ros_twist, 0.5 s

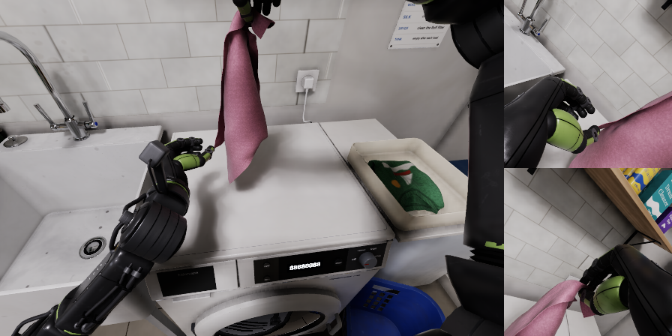R 508 -154 1270, 50 -28 -82, 73 -38 57, 0, tips 15 41 123, 21 56 124, 4 57 125, -12 53 121, -28 55 110. L 491 -45 1037, 59 -78 -20, -80 -60 0, 20, tips 15 -32 123, 21 -65 125, 4 -68 125, -12 -68 122, -28 -71 109. Base. Head -18 42. Camera 102 -27 1317, 71 -23 -67, -31 -95 0

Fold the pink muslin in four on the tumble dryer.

right_twist: {linear: {x: 0.000, y: -0.001, z: 0.000}, angular: {x: 0.00, y: 0.00, z: 0.00}}
right_gripper: {position: 0.000}
right_thumb: {thumb_x: 0.000, thumb_y: 0.000, thumb_z: 0.000}
right_index: {index_x: 0.000, index_y: 0.000, index_z: 0.000}
right_middle: {middle_x: 0.000, middle_y: 0.000, middle_z: 0.000}
right_ring: {ring_x: 0.000, ring_y: 0.000, ring_z: 0.000}
right_little: {little_x: 0.000, little_y: 0.000, little_z: 0.000}
left_twist: {linear: {x: 0.022, y: -0.020, z: -0.002}, angular: {x: 0.00, y: 0.00, z: 0.00}}
left_gripper: {position: 0.027}
left_thumb: {thumb_x: 0.000, thumb_y: 0.010, thumb_z: 0.001}
left_index: {index_x: 0.000, index_y: -0.003, index_z: 0.000}
left_middle: {middle_x: 0.000, middle_y: 0.000, middle_z: 0.000}
left_ring: {ring_x: 0.000, ring_y: 0.000, ring_z: 0.000}
left_little: {little_x: 0.000, little_y: 0.000, little_z: 0.000}
cmd_vel: {linear: {x: 0.000, y: 0.000}, angular: {z: 0.000}}
head: {pan: 0.00, tilt: 0.00}
